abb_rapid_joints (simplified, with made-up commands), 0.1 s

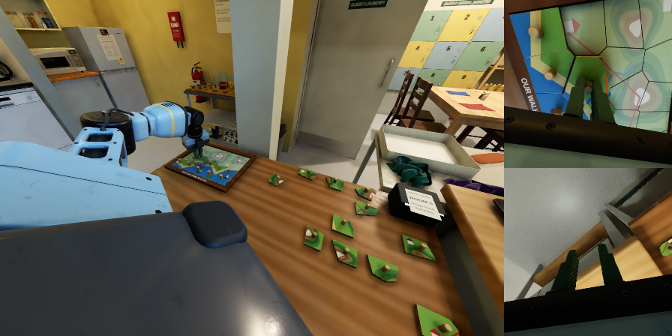R joints 126 76 -76 123 -76 107 -131, 385 -366 241, 0 0 -100, 0 100 0, 30. L joints 73 91 -60 63 88 -73 -110, 340 791 54, -1 17 -99, 99 11 1, 11. Torso joints 396. Base. Head 56 38. Camera 167 71 513, 45 65 -61, 83 -56 0
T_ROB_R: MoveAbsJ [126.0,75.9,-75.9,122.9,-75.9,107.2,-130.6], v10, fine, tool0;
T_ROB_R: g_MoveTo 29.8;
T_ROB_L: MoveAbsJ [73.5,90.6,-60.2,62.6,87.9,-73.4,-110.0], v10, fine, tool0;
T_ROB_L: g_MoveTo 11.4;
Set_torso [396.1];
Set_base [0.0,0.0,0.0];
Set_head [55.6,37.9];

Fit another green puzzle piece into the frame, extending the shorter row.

T_ROB_L: MoveAbsJ [73.2,90.7,-60.4,62.8,88.1,-73.0,-109.9], v20, fine, tool0;
T_ROB_L: g_MoveTo 0.0;
Set_base [0.1,-0.1,0.0];
Set_head [55.5,37.9];
